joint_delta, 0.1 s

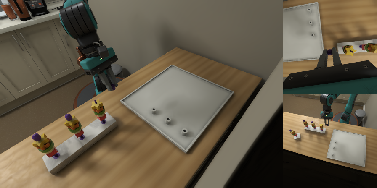R joints 20 -12 107 12 68 145, 577 -148 194, 34 7 -94, 20 -98 0, 17. Camera 974 -306 540, -58 42 -70, 63 77 -6

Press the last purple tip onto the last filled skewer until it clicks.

R526497494499515482483
